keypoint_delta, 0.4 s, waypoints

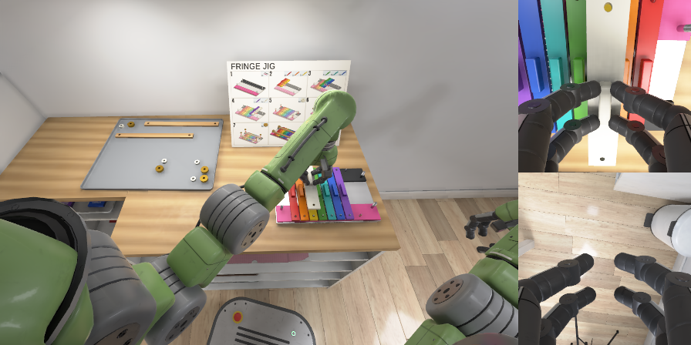R 562 547 190, 0 100 -1, -20 1 98, 18, tips 18 -17 147, 18 17 146, -18 17 146, -18 -17 146. L 157 554 390, -1 100 0, -100 -1 -2, 7, tips 18 12 146, 18 -11 146, -18 -11 146, -18 12 146. Base. Camera 641, 0 81 59, 100 0 0

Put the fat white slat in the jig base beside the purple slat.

R500500500501500495499500504i500500500m500500500r500500500 L613504468510500499496500499t500489496i500516493m500515493r500484493 B500500500
